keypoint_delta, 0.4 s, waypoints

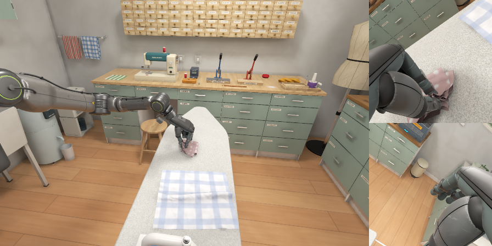R 52 -98 209, 0 100 0, 99 0 -14, 114, tips 18 -13 147, 25 124 148, 5 125 149, -15 125 145, -33 123 122. L 5 552 775, 0 100 0, -100 0 7, 0, tips 18 -46 149, 20 -63 150, 7 -53 75, -12 -51 66, -26 -50 60. Camera 1469, 0 48 88, 100 -1 0

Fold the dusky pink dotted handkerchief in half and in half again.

R500500500 L499513501t502482494i502517494m500501501r500500500l500500500
